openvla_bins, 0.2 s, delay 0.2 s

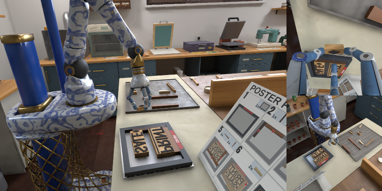R -1 49 844, 13 98 15, 97 -10 -20, 54, tips 0 -36 146, 31 18 146, -28 16 146. Base. Camera 452, -4 -92 -39

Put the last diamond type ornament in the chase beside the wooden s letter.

128 144 87 128 135 131 69 128 128 128 128 128 128 128 128 128 128 128 128
